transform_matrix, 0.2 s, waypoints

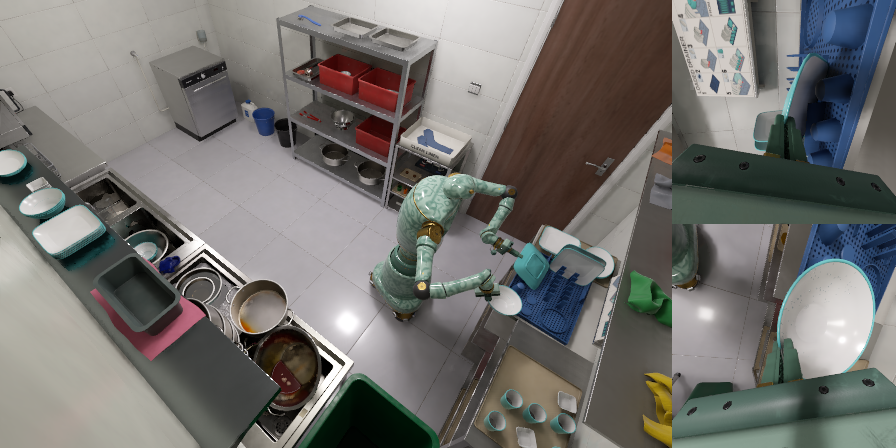R 479 -350 986, 35 19 -92, 85 34 40, 2. L 585 48 941, 98 -15 -12, -8 26 -96, 3. Base. Camera 187 -1421 2499, -32 56 -76, 87 50 1
right matrix: -0.385 0.854 0.351 0.479 0.922 0.337 0.192 -0.350 0.045 0.397 -0.917 0.986; gripper: 0.002
left matrix: -0.179 -0.078 0.981 0.585 -0.954 0.256 -0.154 0.048 -0.239 -0.964 -0.121 0.941; gripper: 0.003
base: 0.000 0.000 0.000

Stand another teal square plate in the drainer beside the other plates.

right matrix: -0.387 0.853 0.351 0.479 0.921 0.336 0.199 -0.350 0.052 0.400 -0.915 0.987; gripper: 0.000
left matrix: -0.178 -0.088 0.980 0.586 -0.956 0.253 -0.151 0.046 -0.234 -0.963 -0.130 0.950; gripper: 0.000
